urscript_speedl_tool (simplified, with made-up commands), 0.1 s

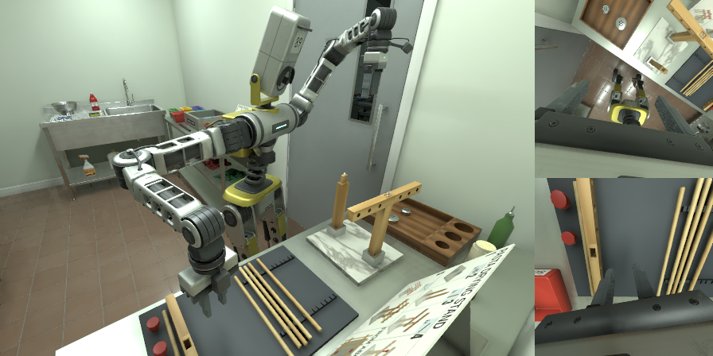R -115 479 360, 0 100 1, 66 0 75, 30. L 349 101 876, 0 100 0, -58 0 -82, 110. Base. Camera 602, 0 44 90, 100 0 0

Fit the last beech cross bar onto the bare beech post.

right: speedl(in_tool([0.049, -0.171, 0.103, 0.02, 0.02, 0.65]), a=5)
right: rq_move(185)
left: speedl(in_tool([0.000, 0.000, 0.000, 0.00, 0.00, 0.00]), a=5)
left: rq_move(0)
set_base([0.000, 0.000, 0.00])
